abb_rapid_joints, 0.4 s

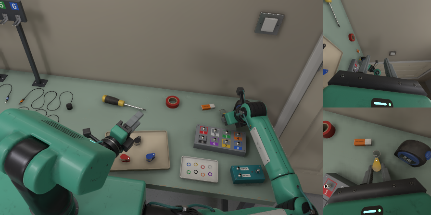R joints 42 58 -37 91 -108 65 -11, 687 -421 21, 50 27 -82, 50 -87 2, 24. L joints 61 14 -83 138 -20 -93 147, 456 -81 219, 90 -43 -3, -8 -23 97, 42. Torso joints 537. Camera -154 -211 961, 67 6 -74, 13 -99 4
T_ROB_R: MoveAbsJ [41.9,58.4,-37.1,91.5,-107.8,64.8,-11.1], vmax, fine, tool0;
T_ROB_R: g_MoveTo 23.7;
T_ROB_L: MoveAbsJ [61.2,14.1,-83.4,137.7,-19.7,-93.2,146.5], vmax, fine, tool0;
T_ROB_L: g_MoveTo 41.9;
Set_torso [536.7];

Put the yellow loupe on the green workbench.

T_ROB_R: MoveAbsJ [41.4,58.2,-37.2,91.1,-107.9,64.1,-11.4], vmax, fine, tool0;
T_ROB_R: g_MoveTo 15.3;
T_ROB_L: MoveAbsJ [61.1,14.1,-83.4,137.7,-19.8,-93.1,146.5], vmax, fine, tool0;
